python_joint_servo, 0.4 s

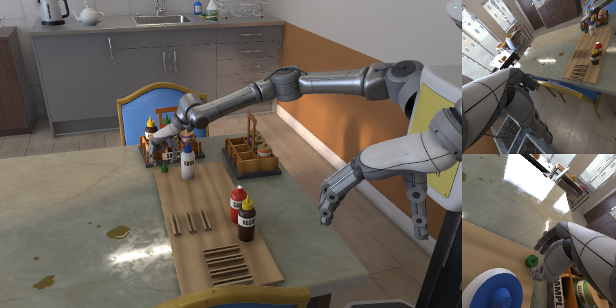R joints 62 54 -72 58 74 -39 23, 823 -464 51, -1 1 -100, 100 1 -1, 41, tips 14 21 134, 25 79 136, 7 78 136, -11 43 71. L joints 21 86 27 130 104 -93 25, 454 400 428, 0 0 -100, -91 42 0, 104, tips 9 10 133, 25 -112 135, 7 -113 135, -11 -113 131. Torso joints 674. Base. Camera 694 829 763, -8 -88 -47, -100 8 1
right.servo_j([1.081, 0.951, -1.256, 1.021, 1.287, -0.674, 0.409])
right.gripper.move(0.041)
right.move_thumb(0.014, 0.021, 0.134)
right.move_index(0.025, 0.079, 0.136)
right.move_middle(0.007, 0.078, 0.136)
right.move_ring(-0.011, 0.043, 0.071)
left.servo_j([0.365, 1.506, 0.465, 2.265, 1.807, -1.620, 0.444])
left.gripper.move(0.104)
left.move_thumb(0.009, 0.010, 0.133)
left.move_index(0.025, -0.112, 0.135)
left.move_middle(0.007, -0.113, 0.135)
left.move_ring(-0.011, -0.113, 0.131)
torso.move(0.674)
base.move(0.000, 0.000, 0.000)

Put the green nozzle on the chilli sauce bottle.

right.servo_j([1.058, 0.917, -1.254, 0.975, 1.282, -0.644, 0.393])
right.gripper.move(0.026)
right.move_thumb(0.015, 0.033, 0.132)
right.move_index(0.025, 0.071, 0.135)
right.move_middle(0.007, 0.071, 0.134)
right.move_ring(-0.011, 0.044, 0.071)
